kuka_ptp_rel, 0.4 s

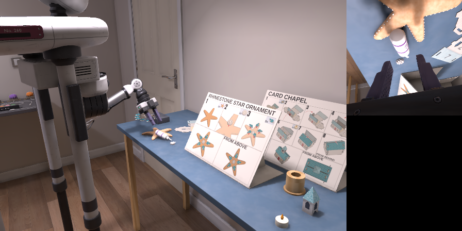R joints -86 61 72 108 85 96 -115, 661 163 94, 15 -52 -84, 99 12 10, 40. Torso joints 631. Base. Camera -177 -952 555, 62 72 -30, 75 -66 -4

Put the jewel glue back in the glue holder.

PTP_REL {A1 0.28, A2 -0.63, A3 -0.85, A4 -5.42, A5 -4.95, A6 1.86, A7 1.03}
